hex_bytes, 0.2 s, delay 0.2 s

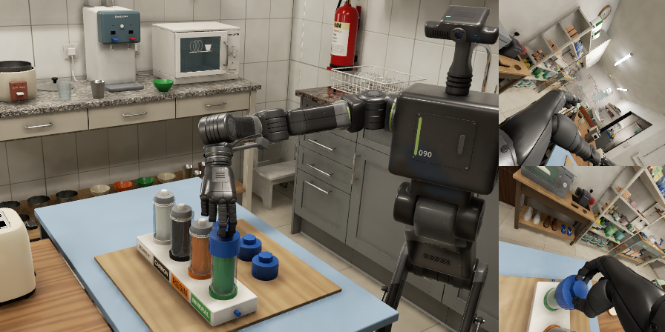R -30 569 1127, 0 100 0, 10 0 -99, 28, tips 13 25 124, 26 67 125, 6 69 125, -10 40 63, -21 39 57. L 497 373 957, -96 -16 22, 21 5 98, 96, tips 15 12 123, 21 -106 124, 4 -106 125, -13 -107 122, -28 -104 102. Base. Camera 1610, 1 35 94, 100 -4 0

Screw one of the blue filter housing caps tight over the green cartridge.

8007FC7FF80A80991FDCE80C80780880080080080080080080180D7E27F87FD7E9800800800800800800000800800800800800800800800800800800800800800800800800800
